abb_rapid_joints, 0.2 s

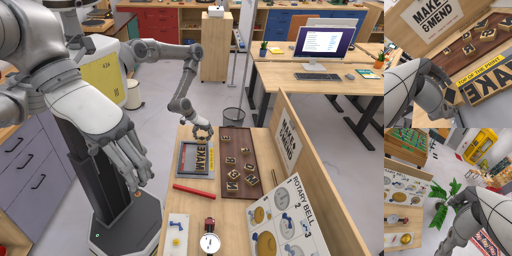R joints 80 75 -32 94 -100 99 -146, 596 -314 1484, 0 0 -100, 100 0 0, 104, tips 9 -10 133, 25 112 135, 7 113 135, -11 113 131. L joints 23 77 -88 133 -7 -78 126, 382 369 934, 1 0 -100, -85 -52 -1, 46, tips 13 -18 134, 25 -80 135, 7 -80 135, -11 -46 60. Torso joints 913. Base. Camera 852 -476 1776, -42 66 -62, 84 54 0
T_ROB_R: MoveAbsJ [79.8,75.2,-32.2,93.7,-100.2,99.2,-146.4], vmax, fine, tool0;
T_ROB_R: g_MoveTo 103.7;
T_ROB_R: Set_thumb [8.8,-10.0,133.1];
T_ROB_R: Set_index [24.9,112.2,134.9];
T_ROB_R: Set_middle [6.5,112.7,135.3];
T_ROB_R: Set_ring [-11.4,113.1,131.4];
T_ROB_L: MoveAbsJ [23.2,76.8,-88.5,133.4,-7.1,-77.7,126.3], vmax, fine, tool0;
T_ROB_L: g_MoveTo 45.8;
T_ROB_L: Set_thumb [13.2,-17.6,133.9];
T_ROB_L: Set_index [25.2,-79.6,135.5];
T_ROB_L: Set_middle [6.7,-79.6,135.4];
T_ROB_L: Set_ring [-11.1,-46.4,60.2];
Set_torso [912.7];
Set_base [0.0,0.0,0.0];

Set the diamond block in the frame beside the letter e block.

T_ROB_L: MoveAbsJ [22.6,75.7,-88.9,132.2,-8.5,-76.6,125.6], vmax, fine, tool0;
T_ROB_L: g_MoveTo 30.8;
T_ROB_L: Set_thumb [13.2,-32.8,131.8];
T_ROB_L: Set_index [24.4,-72.1,134.3];
T_ROB_L: Set_middle [6.4,-72.7,133.9];
T_ROB_L: Set_ring [-11.0,-45.8,60.5];
Set_base [0.1,0.0,0.0];
